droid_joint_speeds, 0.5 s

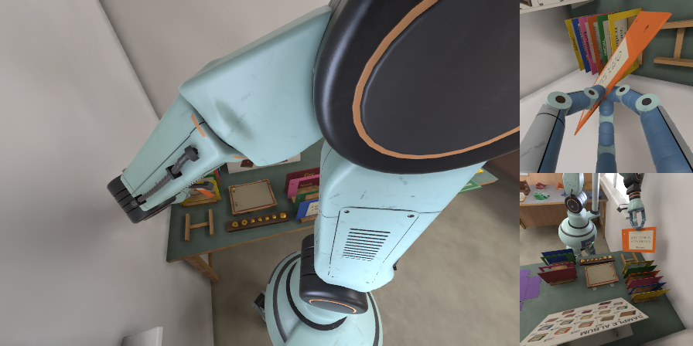R joints -34 -1 129 -66 44 -28, 426 109 306, 60 -30 -74, -17 85 -49, 0, tips 0 -10 146, 5 3 146, -6 3 146. Torso joints 302. Base. Head -43 50. Camera 26 157 731, 47 -45 -76, -69 -73 0

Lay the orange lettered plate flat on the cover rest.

[-0.29, 0.80, 0.26, -1.19, 0.36, 0.55, 1.00, 0.000, 0.000, 0.000, 0.000, 0.000, 0.000, 0.000, 0.000, 0.000, 0.000, 0.000, 0.000, 0.000, 0.00, 0.00]
